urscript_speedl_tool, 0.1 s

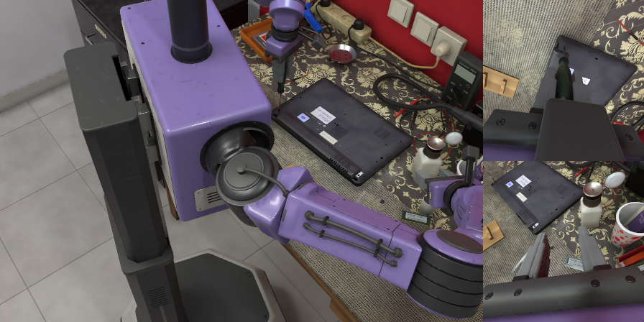R 405 919 697, -9 58 81, 99 0 11, 42. L 99 932 1046, -1 100 -1, 63 1 78, 23. Base. Camera 1096, 0 78 63, 100 1 0

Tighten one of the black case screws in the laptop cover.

speedl(in_tool([0.000, 0.000, 0.000, 0.00, 0.00, 0.00]), a=5) # right
rq_move(142) # right
speedl(in_tool([0.000, 0.000, 0.000, 0.01, -0.01, -2.23]), a=5) # left
rq_move(255) # left
set_base([0.000, 0.000, 0.00])
